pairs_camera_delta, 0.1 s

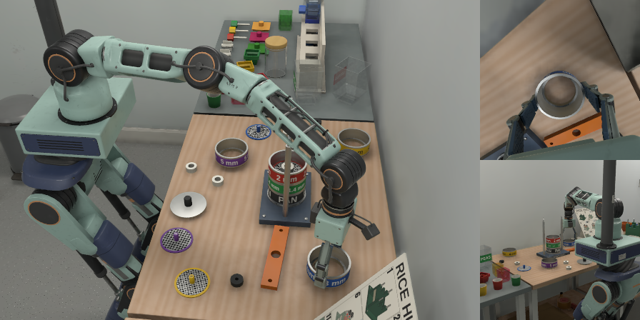R 202 237 1126, 2 77 64, -45 57 -69, 96. Base. Camera 934, -2 -77 -64

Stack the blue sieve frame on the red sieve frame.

position x=+0 y=-5 z=-3 grip=-10 | base forward=+0 left=+0 turn_left=+0.0
